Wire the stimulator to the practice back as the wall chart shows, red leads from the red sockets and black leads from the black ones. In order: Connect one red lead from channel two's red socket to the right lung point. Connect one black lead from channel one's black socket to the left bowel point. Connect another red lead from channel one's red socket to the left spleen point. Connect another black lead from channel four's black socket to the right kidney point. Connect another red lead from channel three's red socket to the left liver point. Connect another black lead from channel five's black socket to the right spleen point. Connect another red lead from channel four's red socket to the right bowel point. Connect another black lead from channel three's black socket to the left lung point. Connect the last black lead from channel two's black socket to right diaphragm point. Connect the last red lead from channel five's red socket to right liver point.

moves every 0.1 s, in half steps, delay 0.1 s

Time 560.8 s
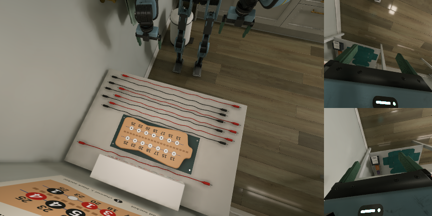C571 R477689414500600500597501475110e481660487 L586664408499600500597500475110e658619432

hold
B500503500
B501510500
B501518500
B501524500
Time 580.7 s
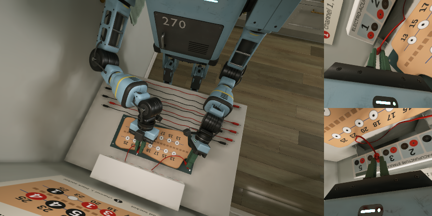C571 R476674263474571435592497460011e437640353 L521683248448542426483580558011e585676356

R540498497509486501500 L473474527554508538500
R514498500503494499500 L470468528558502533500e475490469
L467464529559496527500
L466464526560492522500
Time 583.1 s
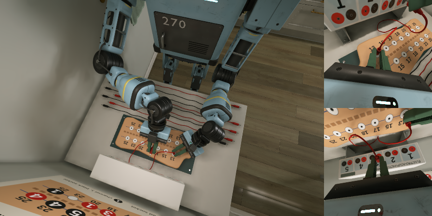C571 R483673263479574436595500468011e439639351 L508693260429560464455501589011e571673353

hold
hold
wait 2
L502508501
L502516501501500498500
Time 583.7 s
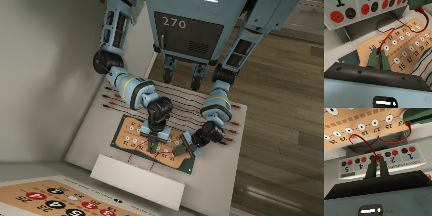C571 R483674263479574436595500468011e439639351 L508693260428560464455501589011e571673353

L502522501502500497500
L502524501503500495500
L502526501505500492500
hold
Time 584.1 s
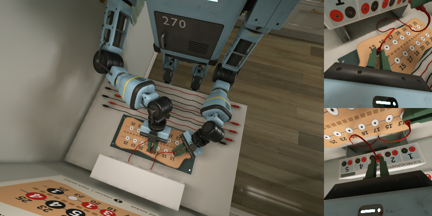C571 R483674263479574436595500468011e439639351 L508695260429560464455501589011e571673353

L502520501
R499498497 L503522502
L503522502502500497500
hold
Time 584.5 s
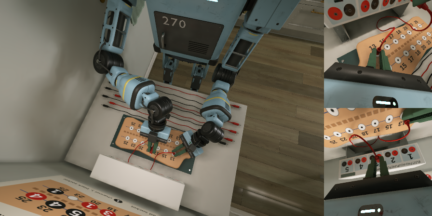C571 R483674263479574436595500468011e439639351 L508695260429560464455501589011e571673353

hold
L502510501
L500498500503500495510
L500496500503500495508
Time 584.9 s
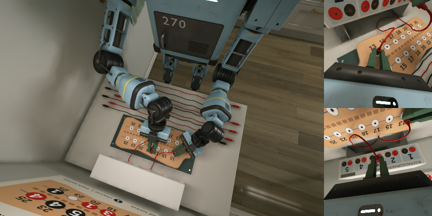C571 R483674263479574436595500468011e439640351 L508695260429561464455501589012e571673353

hold
hold
L502500501
L505494503
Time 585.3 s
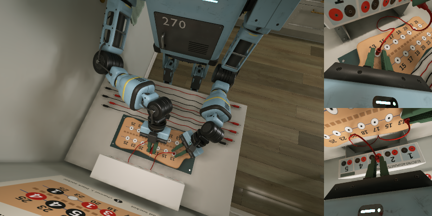C571 R483673263479574436595500468011e439639351 L508694260430562465455500589019e571673352

R503502499 L511486505
R512502496 L516474508
R527502491 L520460510
R551502481 L522450510
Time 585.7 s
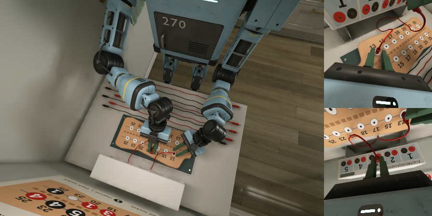C571 R485674262479574436595500468011e442639350 L510689262430562465455500589019e572673353

R567506470 L522448507497500498500
R562518464 L529464507485502493500
R540530461 L537488505473502487500
R512536463 L544510505464502479500
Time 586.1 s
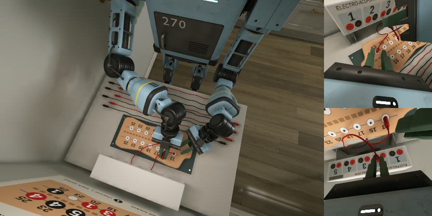C571 R497676255479574436595500468011e456638345 L517680264432562460456509589019e576675356

R496536469500500500500 L546520506461502475503
R493526478 L537522505468502479500
R496514488 L522516503480500487500
L512508500490500493500
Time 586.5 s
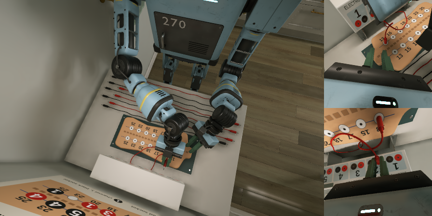C571 R497682249478574436595500468011e461637344 L525684265442560445461538584022e583677364

L503502499
R499502502
hold
hold
hold
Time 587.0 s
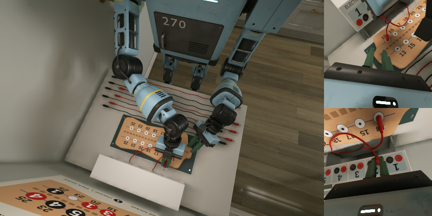C571 R497683249479574436595500468011e461637344 L526684265443559444461541583022e584677364

R496504495
R492504490
R492504490
R493504488
R493504488
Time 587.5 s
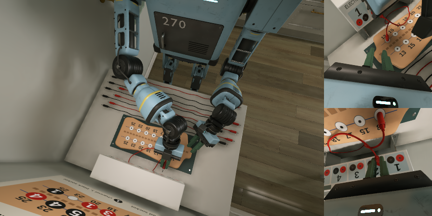C571 R496683247479574436595500468011e461637343 L526684265443560444461541583022e584677364

R494500487
R495500485
R495500485
R497502491
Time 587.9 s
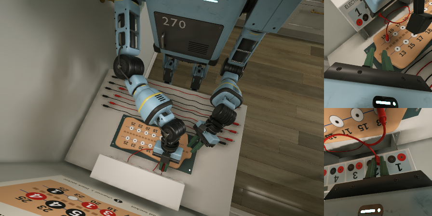C571 R495684244479574437595500468011e463635342 L526684265443560444461541583022e584677364

hold
hold
R498500496
R495500490
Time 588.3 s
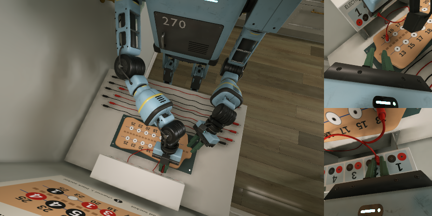C571 R495684243479574437595500468011e464635342 L526684265443559444461541583022e584677364

R493500481
R491500480
R493500481
R494500484496500502500
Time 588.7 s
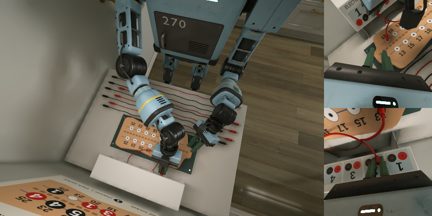C571 R494684242479575437595500468011e466633341 L526684265443559444461541583022e584677364

R492500483
hold
R493500481497498501500
hold
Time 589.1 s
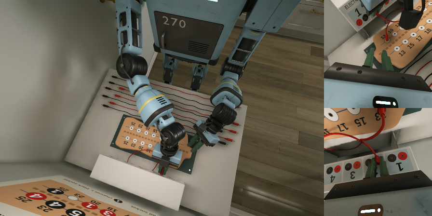C571 R494684242478575438595501468011e466633341 L526684265443559444461541583022e584677364

hold
R493500481496500499500
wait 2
R498500496
R502502508497500501510
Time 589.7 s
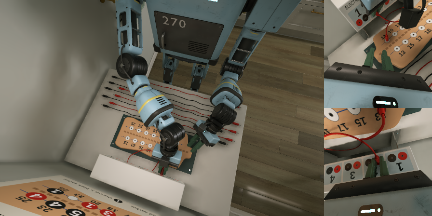C571 R494684242479575437595500468011e465634341 L526684265443559444461541583022e584677364

R502502511497500501508
hold
hold
R500498500
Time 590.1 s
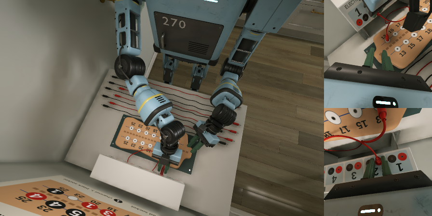C571 R494684243479574436595500468019e464635342 L526684265443559444461541583022e584677364

R501494503 L507504500495498492500e508502505
R503482509 L517508504489494483500
R506464516 L529516507484490470500
R507450522 L541520507478488457500
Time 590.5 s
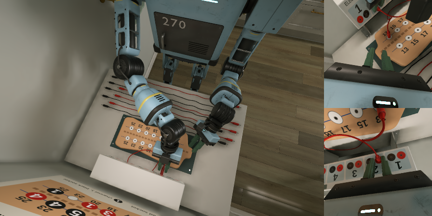C571 R495680245479574436595500468019e461635343 L530687265453562437464552578022e585678367

R501450524493498496500 L548520510480486446500
R488460526483496489500 L551518509486484441500e487500523
R471478534471492479500 L553516511497486438500e486500503
R458492539459490471503e390556577 L552514512507488438500e485498486
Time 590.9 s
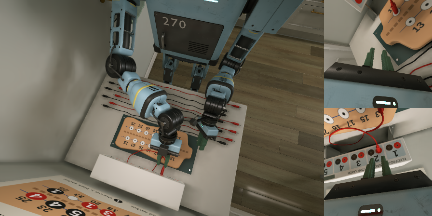C571 R493671252488567427595488472019e448640349 L541691268489568427484571569022e583678372

R442502548452494467500e393564602 L550512511516492439500
R433502555450500463500e413566620 L549508508522496440500
R422512561456514462500e441570627 L551510509530500443500
R414514563464528464500e474566621 L551512509537502447500
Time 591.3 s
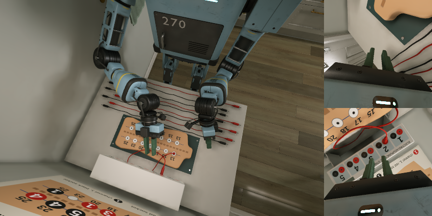C571 R478672264500540408587454481022e429655373 L552693270524576439512560579022e580677364

R407518561474542471500e502560604 L551514509540504450500
R405520558485552476500e523550579 L551514509543506452500
R410524554497560479500e537542553 L551516509546508456500e477490469
R414524551504564483500e544532531 L549514506542510461500e461490487
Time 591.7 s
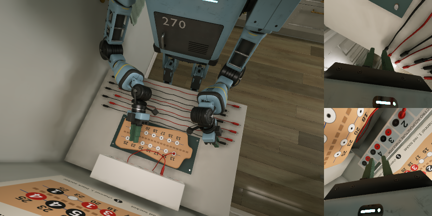C571 R459676277473531409565436459022e431665391 L563697272551578463532524592022e578675354

R420528553510564485500e548526514 L536514507536508471500e466494494
R424530555514564485500e547522504 L526510505525506480500e476496496
R425532561520564487500e544516495 L515504503512504489500e488498500
R426534566525562488500e537510491 L504500501
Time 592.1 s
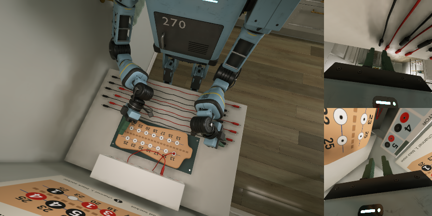C571 R441681289439543434531436430022e440670393 L570699273562575475538499592022e573674353

R428538575532556487500e524506492
R427544586540548486500e511504498
R429548595549536484500e493500510
R433550602554522483500e480498520
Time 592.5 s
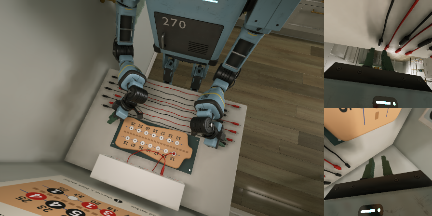C571 R425690307427563473497458409022e442671394 L570699273562574475538499592022e573674353

R439546601557508482500e468496531
R450542592554498483500e464494534
R465530568539494487500
R480518542524494492500
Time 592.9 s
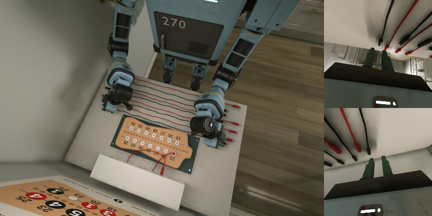C571 R414698326435576500494495400022e435670401 L569699273562574475538500592022e573674353

R491508518512498496500
R498502503
hold
hold
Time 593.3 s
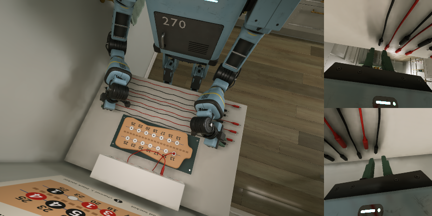C571 R413699328436577503495500400022e434669401 L570699273562574475538500592022e573674353

R498512499 L504512501e492502509
R496526499 L508524503
R494536498500502500500 L508532503
R494536498 L506532502
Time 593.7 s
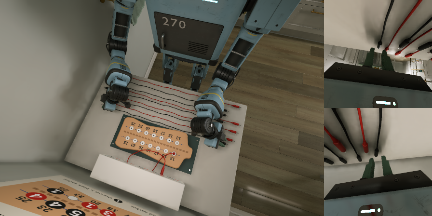C571 R412704328436577504494500400022e435670402 L571703273562574475538500592022e572674355

R498530499 L504528501
R500518500 L502518501
R500508500 L500508500
hold
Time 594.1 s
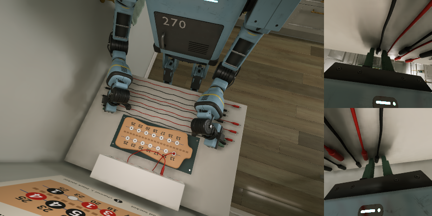C571 R411708328436576504494500400022e436670402 L571707273562574474538500592022e573674356

hold
R500508500499500497478 L500506500502500501478
hold
hold
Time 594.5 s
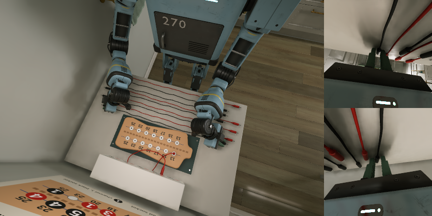C571 R412708328436577504494500400011e436670402 L571707273562574474538501592011e572674356

hold
R498504499 L501500503
R498498499 L501494503
R504486493493500496500 L491478496500508500500
